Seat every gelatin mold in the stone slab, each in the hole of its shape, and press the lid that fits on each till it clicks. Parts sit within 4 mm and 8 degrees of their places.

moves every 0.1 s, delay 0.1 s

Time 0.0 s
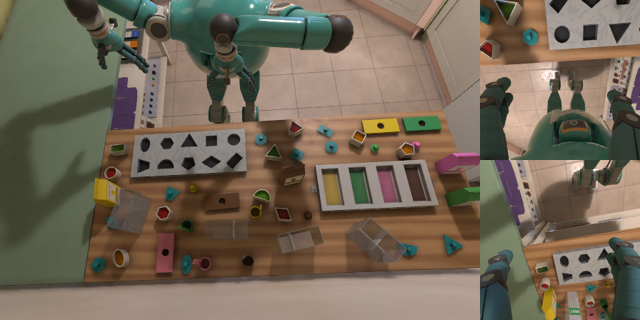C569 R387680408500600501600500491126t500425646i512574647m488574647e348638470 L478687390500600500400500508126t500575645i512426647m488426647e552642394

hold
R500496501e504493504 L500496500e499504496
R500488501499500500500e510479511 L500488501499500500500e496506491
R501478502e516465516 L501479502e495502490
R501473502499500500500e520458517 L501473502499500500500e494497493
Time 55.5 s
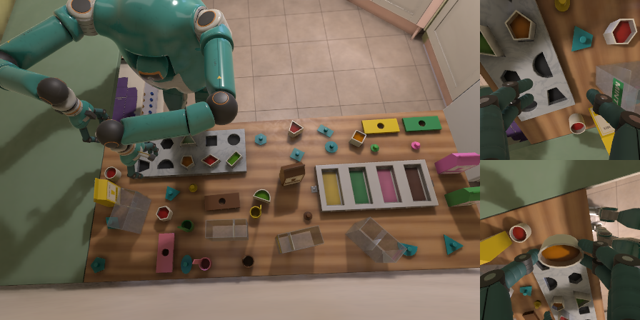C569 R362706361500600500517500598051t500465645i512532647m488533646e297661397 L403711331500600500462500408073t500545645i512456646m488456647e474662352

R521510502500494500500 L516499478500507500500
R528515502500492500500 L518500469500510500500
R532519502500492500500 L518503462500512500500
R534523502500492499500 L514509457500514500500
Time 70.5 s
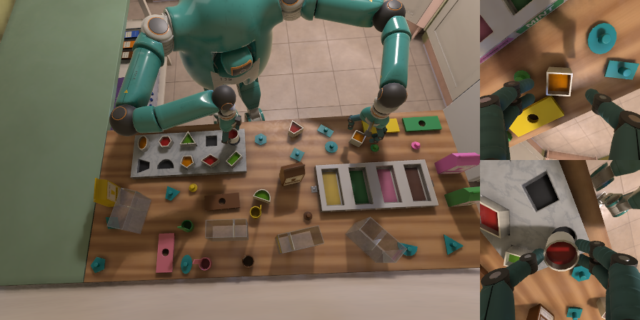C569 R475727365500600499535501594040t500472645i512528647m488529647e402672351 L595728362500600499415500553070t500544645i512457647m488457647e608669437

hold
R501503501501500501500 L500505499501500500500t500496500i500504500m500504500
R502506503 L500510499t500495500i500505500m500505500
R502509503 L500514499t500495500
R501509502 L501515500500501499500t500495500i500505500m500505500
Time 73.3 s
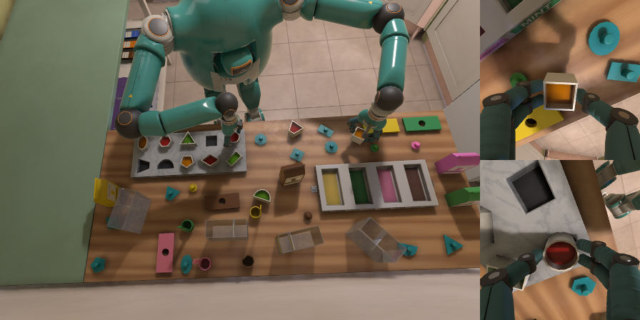C569 R476736366500600500535500594045t500469646i512530647m488532647e403678351 L594730362500600500415500553037t500527645i512473646m488473646e608671436

R500494500t500485500i500514500m500513500 L464485502500496500500e497492493
R499488499m500511500 L456486503500495500500
R499480498500498500500t500492500 L450487503500494500500
R498475495501496500500 L447489503500494500500
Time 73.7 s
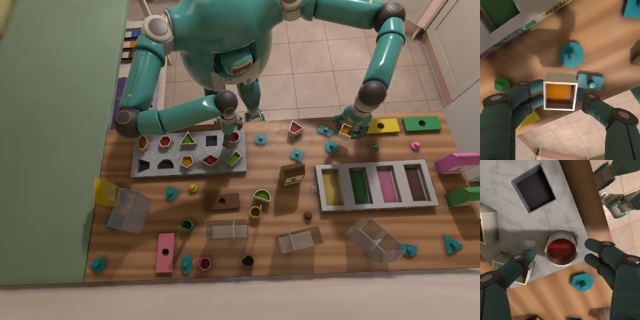C569 R476733365500600500535500594070t500456646i512543647m488543647e403676351 L578724362500600500412500547037t500527645i512473646m488473646e607668433

R496474489501491500500 L446490503501494500500
R494476485500486500500 L445490502501494500500
R493479481500483500500 L445491502500494500500
R493482479500481500500 L445492503500493501500
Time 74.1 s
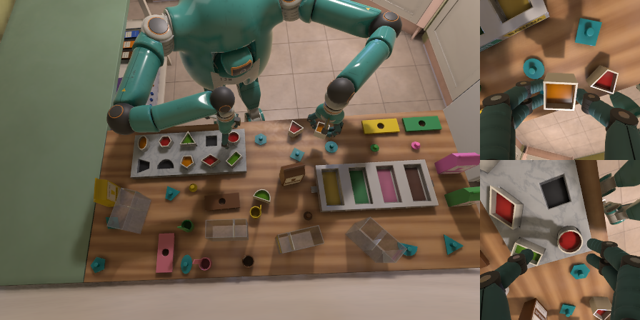C569 R474722360500600501519500598073t500455646i512544647m488545647e401670351 L554720363501600501408501539037t500527645i512473646m488473646e602668423

R492484478500481500500 L446492503500493501500
R491485476500481500500 L446491503500492500500e474496470
R490487474500481500500 L445492503500492500500e470495469
R489489471500481500500 L445494503500491500500
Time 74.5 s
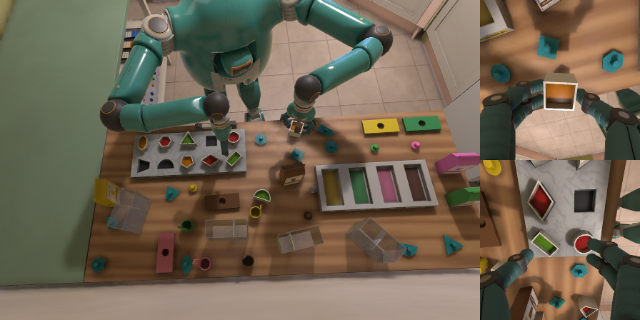C569 R471715350499600501491499600073t500455646i512544647m488545647e397667352 L531716364501600501404501529037t500527645i512473646m488473646e593668410

R489492469500481500500 L445499502501492501500
R488493467499481500500 L446501501501493501500
R488495467499481500500 L445503502500493500500
R488497468499481500500 L445503502500493500500
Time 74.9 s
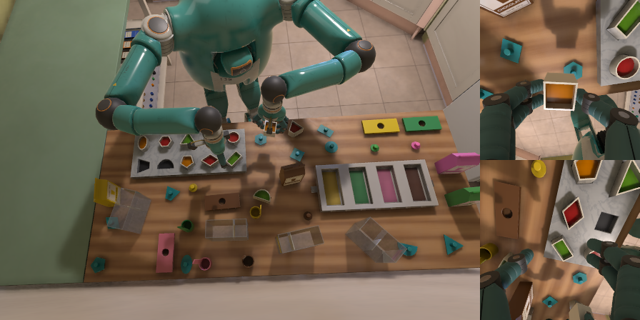C569 R466712337499600501464499593073t500455646i512544647m488545647e395665353 L508716365501600502402500518037t500527645i512473646m488473646e577668396

R488498469500481500500 L445504501500494501500
R489499470500481500500 L446505501500494501500
R490499470499481500500 L446506501500494500500
R489500469499480500500 L446507502500494500500
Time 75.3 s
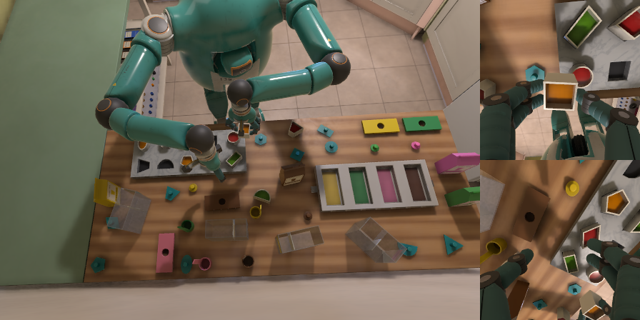C569 R462711323499600501439499580073t500455646i512544647m488545647e395665353 L484718365501600502400500508037t500527645i512473646m488473646e558668386

R488500469500480500500 L447508502500494500500
R488501469500481500500 L450509501500495501500
R489501469499482500500 L458510501499496501500
R490501471499482500500 L467512501499496500500
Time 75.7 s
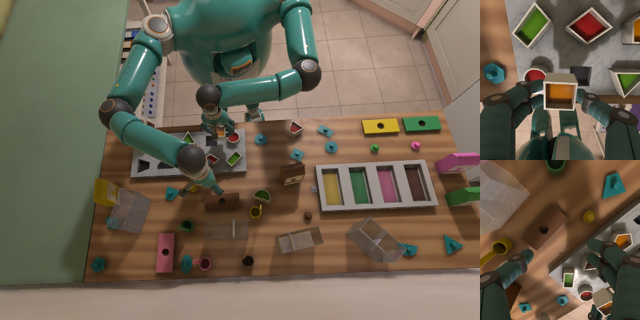C569 R457711309499600501419499559073t500455646i512544647m488545647e398665352 L462721365501600503400501500037t500527645i512473646m488473646e537669382

R491501475499484500500 L478512501
R493501480499487500500 L487511501500499501500
R495501485499491500500
R497500490500494500500 L499502500
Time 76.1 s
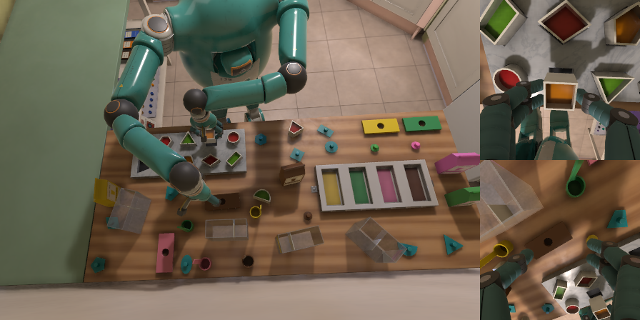C569 R454711299499600500409499541073t500455646i512544647m488545647e402665351 L453726365500600502400501497037t500527645i512473646m488473646e526671382

R499500495
L500500500
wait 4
R501500500
hold
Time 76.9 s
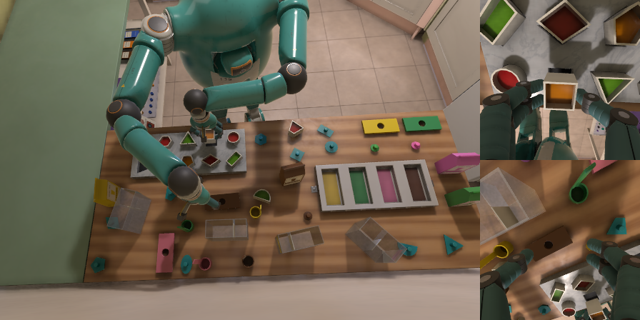C569 R453711297499600501407499537073t500455646i512544647m488545647e403665351 L453726365500600502400500497037t500527645i512473646m488473646e526671382

hold
hold
L500503500
L500506500500500499500
L500508501
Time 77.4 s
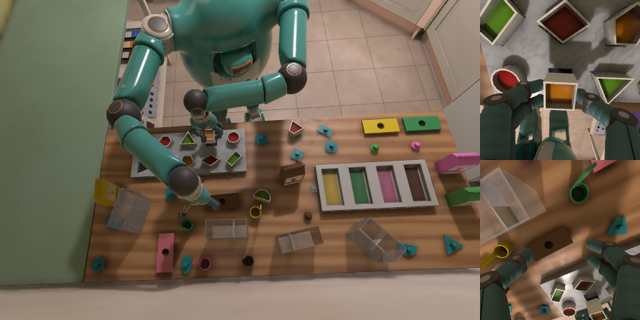C569 R453711297499600501407499537073t500455646i512544647m488545647e404665351 L453727365500600502400500497037t500527645i512473646m488473646e526672382

L500508501
L500509500
L500509500
L500509500
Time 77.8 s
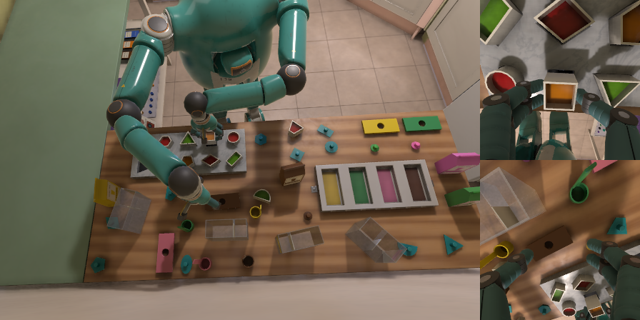C569 R454711297499600501407499537073t500455646i512544647m488545647e404665351 L453730365501600502400501497037t500527645i512473646m488473646e526673382

L500509500
L500510500
L500510500
hold
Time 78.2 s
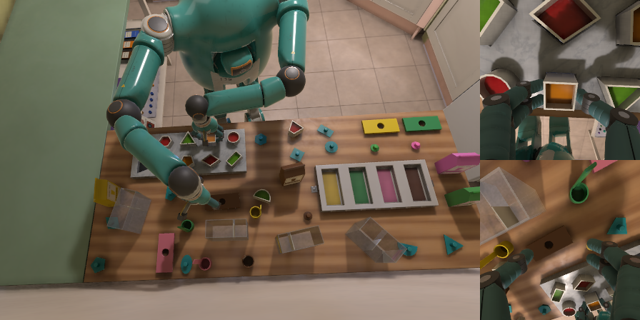C569 R454711297499600501407499537073t500455646i512544647m488545647e404665351 L453735365501600502400501497037t500527645i512473646m488473646e526676382

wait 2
Lt500488497i500509498m500510498
L501500500t500496499i500503499m500503499
Lt500501500i500499500m500499500
R501500500 L500500500t500502500i500498500m500498500
R504500501500498500500 L500499500t500503500i500497500m500497500
R509500502500496500500 L500498500t500504500i500496500m500496500
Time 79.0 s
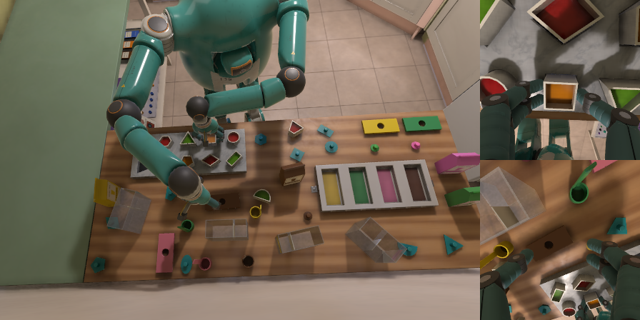C569 R454712297499600501407499537073t500455646i512544647m488545647e404665351 L453736365501600502400501497041t500530645i512471646m488471647e526676382

R517500504500493500500 L500494500t500512500i500488500m500488500
R525501506500490500500 L500490500t500514500i500487500m500486500
R533502508500487500500 L502486500i500489500m500489500
R539502509500485500500 L505484500500499500500
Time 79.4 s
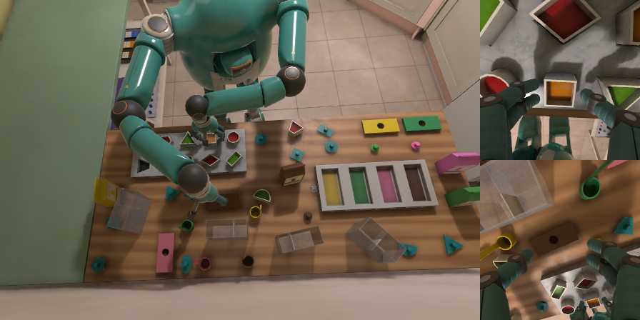C569 R462712299499600501403499525073t500455646i512544647m488545647e410665350 L453733365501600502400501497064t500541645i512460647m488460647e526674382

R543503509500483500500 L513485502500496500500
R545506510500481500500 L523488504500494500500
R546510510500481500500 L534492505500491500500
R546512510500482500500 L541494506500488500500
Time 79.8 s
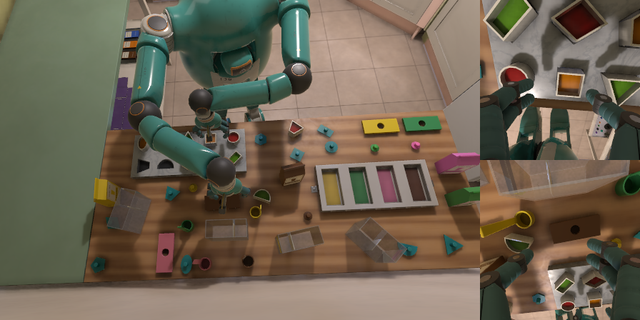C569 R478713304499600501400499503073t500455646i512544647m488545647e421665349 L459727366501600502400501492071t500545645i512457646m488457647e532672382

R542516509499482499500 L547496508500487500500
R536520508499483499500 L551497508500486500500
R527524506500486500500 L552498508500486500500
R521524504500490500500 L552498508500486499500
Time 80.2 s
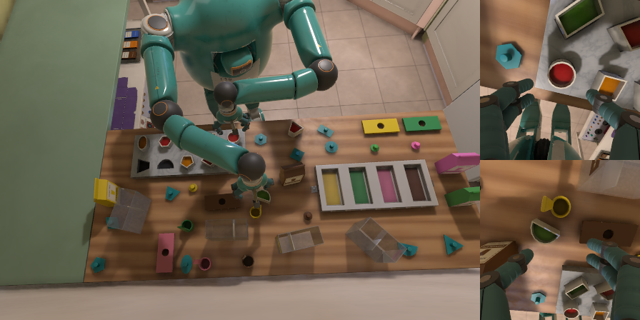C569 R496720308499600500403499476073t500454646i512544647m488545647e435668351 L478725370500600501404500473071t500545645i512457646m488457647e552671385

R512521503500494500500 L552496507500485499500
R505515501 L551493506500485499500
R501508500 L550489504500485499500
L547486502500485499500
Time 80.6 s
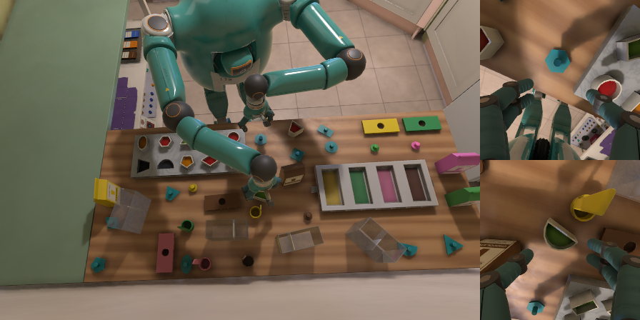C569 R502729310499600500406499466073t500454646i512544647m488545647e441672352 L501723373500600501412500453071t500545645i512457646m488457647e573671394

L545489500500486500500
L542494499500487500500
L540502499500488499500
L538509499500488499500
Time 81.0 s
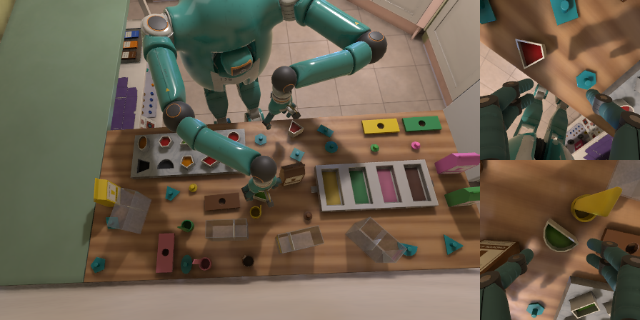C569 R502730310499600500406499466073t500454646i512544647m488545647e441673352 L520719374500600500424500435071t500545645i512457646m488457647e589667406

L531515499500489499500
L523518500500492499500
L513518500500495500500
L505514500
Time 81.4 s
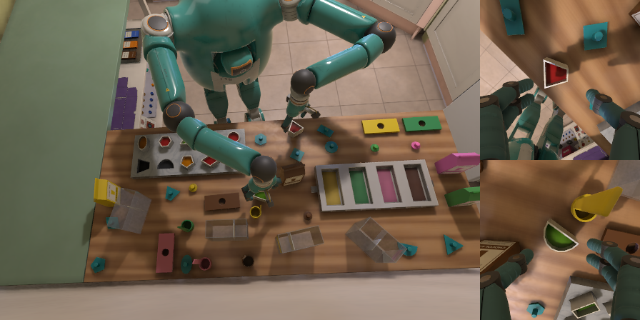C569 R502730310499600500406499467073t500454646i512544647m488545647e441673352 L534724374500600500435500424071t500545645i512457646m488457647e597669415

L501508500
hold
hold
hold
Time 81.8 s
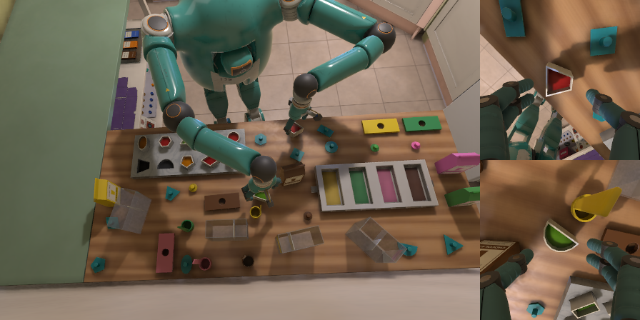C569 R502730310499600500406499467073t500454646i512544647m488545647e441673352 L535728374500600500436500423071t500545645i512457646m488457647e598671416

R500505499500499500500t500505500i500495500m500495500 L501505499t500495500i500505500m500505500
R501510499500499499500 L502510498
R501514499500499499500m500495500 L502514499t500495500i500505500m500505500
R501515499t500505500i500495500m500495500 L502514499t500495500i500505500m500505500
R501514499t500505500i500495500m500495500 L501514500t500495500i500505500m500505500
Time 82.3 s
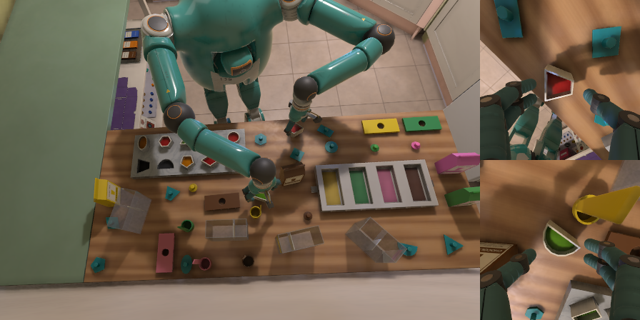C569 R502733309500600500406500466065t500459646i512540647m488540647e441675352 L536732374500600500436500423063t500540645i512461646m488461647e598673416

R501512500t500505500i500495500m500495500 L501512500t500495500i500505500m500505500
R500508500t500505500i500495500m500495500 L500508500t500495500i500505500m500505500
R499505500t500505500i500495500m500495500 L500504500t500495500i500505500m500505500
Rt500505500i500495500m500495500 Lt500495500i500505500m500505500
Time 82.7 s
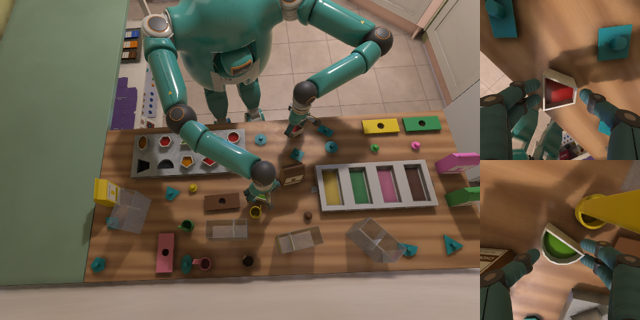C569 R502738309500600500406500465054t500464646i512535647m488535647e442677353 L536737374500600500436500423052t500535645i512466646m488466647e598676417

Rt500505500i500495500m500495500 L500501500t500495500i500505500m500505500
Rt500506500i500494500m500495500 Lt500495500i500505500m500505500
Rt500501500i500494500m500499500 Lt500500501i500505500m500505500
Rt500501500i500499500 Lt500497499i500502499m500503499
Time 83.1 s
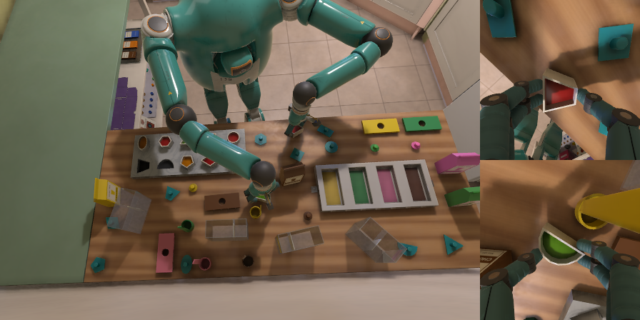C569 R502739309500600500406500465044t500469646i512530647m488531647e442677353 L536737374500600500436500423042t500530645i512471647m488471647e598676417

Rt500507498i500496499m500495499 Lt500490497i500506498m500507498
Rt500514496i500492498m500490498 L500499500t500484495i500510497m500510497
R500495500t500518495i500488497m500487497 L500495500t500484495m500511497
R500489500 L500489500i500511498m500512497
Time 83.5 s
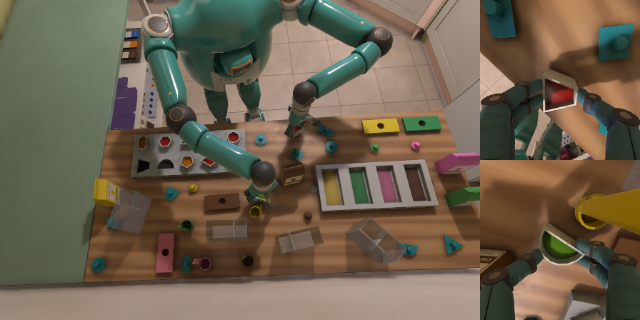C569 R502739309500600500406500465041t500471645i512528647m488530647e442678353 L536737374500600500436500423040t500529645i512472646m488472647e598676417

R499481500500499500500i500487497m500486497 L499482499500501499500t500485496e499487498
R497475502500498500500 L497476499500503500500
R490471506500494500500 L494473496500508500500i500512497
R483470509500490500500 L491475494500513500500
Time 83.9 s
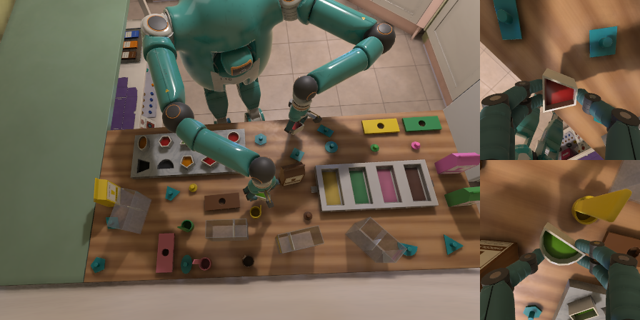C569 R501730309500600500407500463040t500472645i512528647m488530647e441674352 L535729373500600500434500425040t500529645i512472646m488472647e597672416

R476471512500486500500 L488477492500516500500
R470474515500483500500 L486481491500517500500
R465477518501482500500 L484482489500518500500
R462479519501482500500 L483482488500518500500
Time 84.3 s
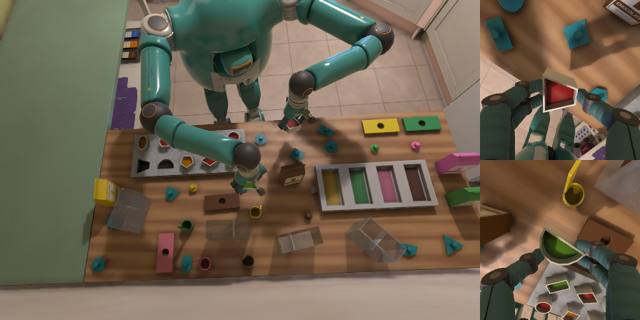C569 R490718315500600499417500444040t500472645i512528647m488530647e426668350 L530719369501600500418500443040t500529645i512472646m488472647e594668411

R461482519501483500500 L482483487500518500500
R461484519500483500500 L481484487500518500500
R462487519500483501500 L481486487500518500500
R464488518501484501500 L482487487500517500500
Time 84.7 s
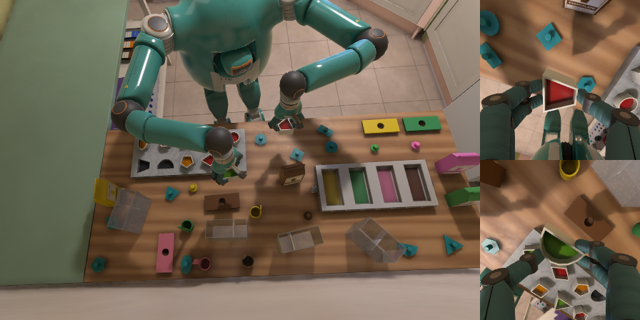C569 R473710323501600499435500424040t500472645i512528647m488530647e407665350 L522712364501600500405500467040t500529645i512472646m488472647e587665404

R470491515501486500500 L483489487500516500500
R476492512501489500500 L484489488500516500500
R482495509500492501500 L486491490500514500500
R488496506500495500500 L489493492500511500500
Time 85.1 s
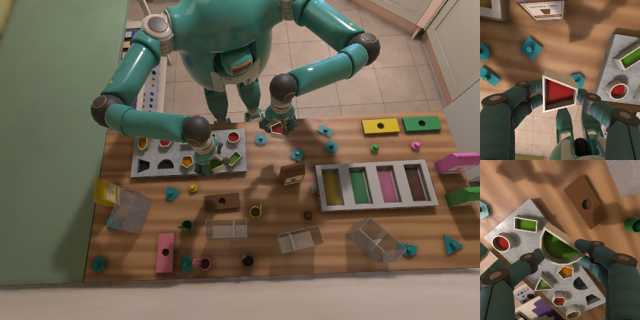C569 R460706328500600500450500413040t500472645i512528647m488530647e393663354 L515707358501600500400501491040t500529645i512472646m488472647e579663398

R494498503501497500500 L493495494500508500500
L495496496500505500500
L498498498
L499500499499501501500
